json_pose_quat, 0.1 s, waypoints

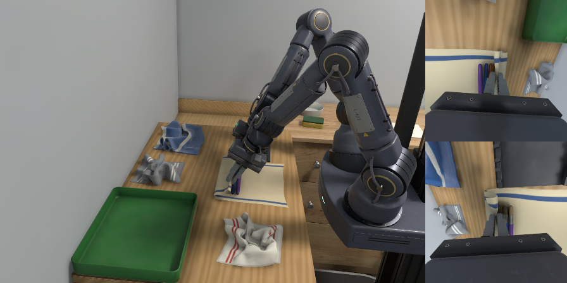R 471 -75 51, 45 -1 -89, -89 0 -45, 6. L 473 75 51, 46 0 -89, 89 -1 46, 6. Base. Camera 418 1105 706, 10 -88 -46, -99 -13 2
{"right": {"position": [0.471, -0.075, 0.051], "rotation": [0.163, -0.687, 0.689, -0.167], "gripper": 0.006}, "left": {"position": [0.473, 0.075, 0.051], "rotation": [0.165, 0.691, 0.684, 0.168], "gripper": 0.006}, "base": [0.000, 0.000, 0.000]}

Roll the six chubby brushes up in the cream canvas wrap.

{"right": {"position": [0.453, -0.075, 0.045], "rotation": [0.184, -0.682, 0.684, -0.185], "gripper": 0.004}, "left": {"position": [0.456, 0.075, 0.045], "rotation": [0.185, 0.685, 0.680, 0.185], "gripper": 0.004}}
